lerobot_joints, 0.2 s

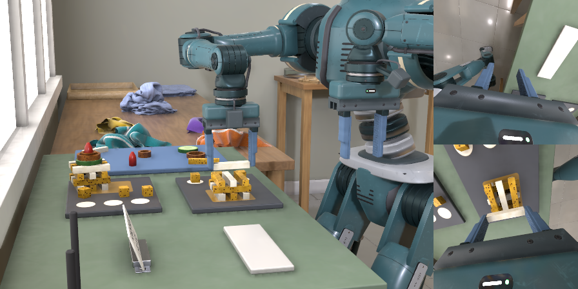R joints 85 9 -90 91 -94 89 7, 417 39 91, -2 1 -100, -96 27 2, 77. L joints 113 83 -106 134 -83 93 -54, 309 316 157, 0 0 -100, 97 -26 0, 50. Torso joints 415. Base. Camera 999 1126 382, -44 -87 -20, -89 45 0
{"right_j1.pos": 85.4, "right_j2.pos": 8.9, "right_j3.pos": -90.3, "right_j4.pos": 90.8, "right_j5.pos": -93.6, "right_j6.pos": 88.8, "right_j7.pos": 7.5, "right_grip.pos": 70, "left_j1.pos": 112.7, "left_j2.pos": 83.2, "left_j3.pos": -105.8, "left_j4.pos": 134.0, "left_j5.pos": -83.3, "left_j6.pos": 93.2, "left_j7.pos": -54.2, "left_grip.pos": 45, "t1.pos": 415.3, "forward.pos": 0.0, "left.pos": 0.0, "turn_left.pos": 0.0}

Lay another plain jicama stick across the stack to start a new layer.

{"right_j1.pos": 84.8, "right_j2.pos": 8.2, "right_j3.pos": -90.7, "right_j4.pos": 89.9, "right_j5.pos": -94.3, "right_j6.pos": 87.9, "right_j7.pos": 6.9, "right_grip.pos": 68, "left_j1.pos": 112.7, "left_j2.pos": 83.2, "left_j3.pos": -105.8, "left_j4.pos": 134.0, "left_j5.pos": -83.3, "left_j6.pos": 93.2, "left_j7.pos": -54.2, "left_grip.pos": 45, "t1.pos": 415.4, "forward.pos": -0.1, "left.pos": 0.1, "turn_left.pos": 0.0}
